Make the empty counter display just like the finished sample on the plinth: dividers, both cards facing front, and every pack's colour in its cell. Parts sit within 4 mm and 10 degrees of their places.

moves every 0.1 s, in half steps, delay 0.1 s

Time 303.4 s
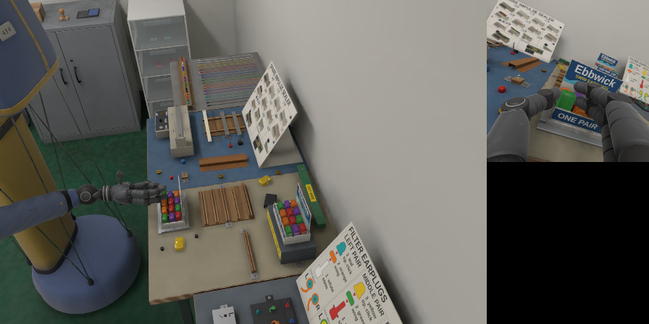C542 R413776522598511514517468407023t500476677i515520677m485523678e307710422

R499496501t500498500i500502500m500501500
Rt500497500i500504500m500503500
Rt500496500i500505500m500504500
Rt500496500i500506501
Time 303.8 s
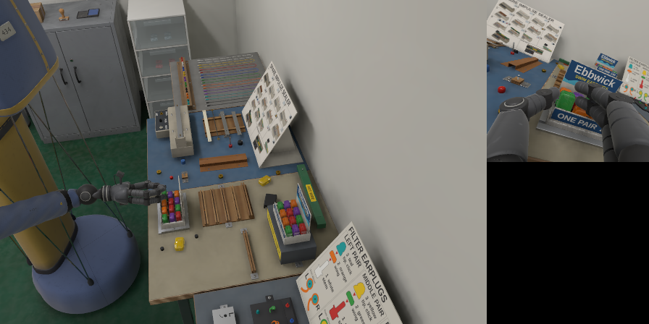C542 R413776522598511514517468407028t500473677i515522677m485525679e307710422

hold
Ri500503501
Ri500502500
hold
R496494501
R493490501
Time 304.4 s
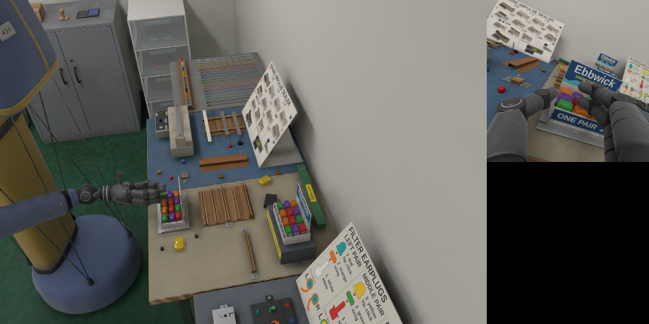C542 R413776522598511514517468407035t500470677i515528678m485528679e307710422

R487478501
R477464499
R468448497e466482474
R459436497e449480471
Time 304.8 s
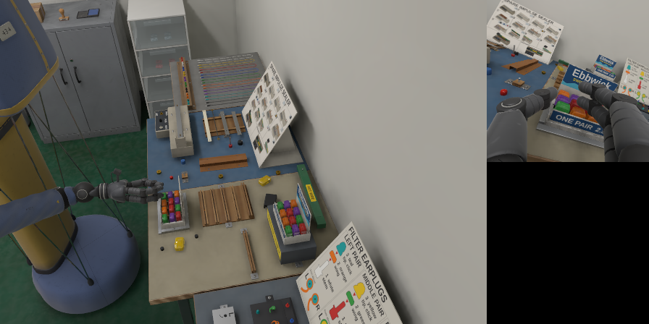C542 R410772521598511514517468407035t500470677i515528678m485528679e305708420

R455430495e455472468
R455426495e469466469
R458428495e459470473
R459434494e447474475
